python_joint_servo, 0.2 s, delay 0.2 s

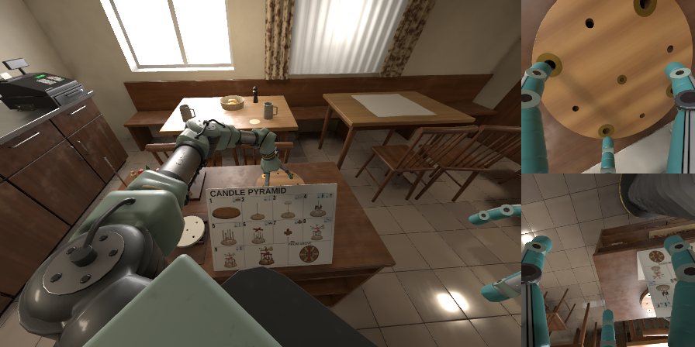R joints 105 45 -74 116 -121 138 114, 403 -206 391, 0 0 -100, 0 100 0, 142, tips 0 -82 147, 71 41 147, -71 41 147. L joints 85 41 -113 59 -89 65 -54, 621 358 67, 14 -16 -98, 64 -74 21, 142, tips 0 83 147, 71 -41 147, -71 -41 146. Torso joints 446. Base. Head 37 42. Camera 94 50 668, 59 44 -68, 60 -80 0
right.servo_j([1.835, 0.779, -1.298, 2.024, -2.109, 2.416, 1.982])
right.gripper.move(0.142)
right.move_thumb(0.000, -0.082, 0.147)
right.move_index(0.071, 0.041, 0.147)
right.move_middle(-0.071, 0.041, 0.147)
left.servo_j([1.480, 0.721, -1.976, 1.031, -1.553, 1.126, -0.951])
left.gripper.move(0.142)
left.move_thumb(0.000, 0.083, 0.147)
left.move_index(0.071, -0.041, 0.147)
left.move_middle(-0.071, -0.041, 0.146)
torso.move(0.446)
base.move(0.000, 0.000, 0.000)
head.move(0.637, 0.738)

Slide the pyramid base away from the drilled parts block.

left.servo_j([1.428, 0.700, -1.961, 0.983, -1.541, 1.094, -0.969])
left.move_thumb(0.000, 0.082, 0.147)
